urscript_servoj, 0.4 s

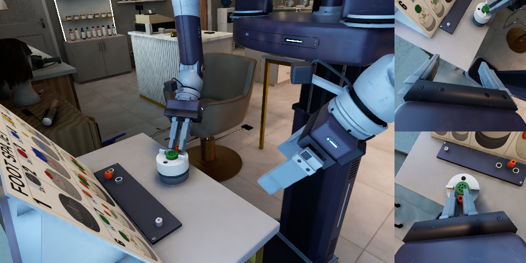R joints -9 31 81 71 149 45 -4, 401 -53 931, 50 44 -74, 68 -74 1, 17. L joints 39 28 47 99 72 40 11, 360 258 1033, 30 -55 -78, -87 -49 1, 94. Torso joints 900. Base. Camera 638 500 1281, -42 -78 -46, -87 50 -5
servoj([-0.1518, 0.5360, 1.4166, 1.2476, 2.5974, 0.7816, -0.0618]) # right
rq_move(208) # right
servoj([0.6818, 0.4906, 0.8125, 1.7245, 1.2556, 0.7062, 0.1856]) # left
rq_move(1) # left
set_torso([0.900])
set_base([0.000, 0.000, 0.0000])

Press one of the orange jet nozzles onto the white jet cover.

servoj([-0.1566, 0.5819, 1.4110, 1.2125, 2.6026, 0.7655, -0.0619]) # right
rq_move(235) # right
servoj([0.6781, 0.4888, 0.8079, 1.7263, 1.2528, 0.7064, 0.1942]) # left
set_torso([0.899])
